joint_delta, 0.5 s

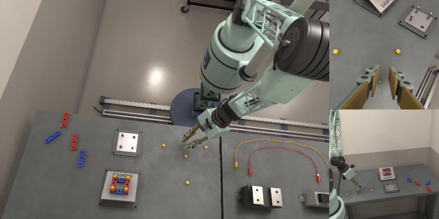R joints -83 52 144 38 -38 20, 225 524 78, 41 21 -89, 47 -88 0, 26. Torso joints 347. Base. Camera 443 903 1226, -7 -43 -90, -99 -8 12

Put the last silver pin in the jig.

R509500509423505493500
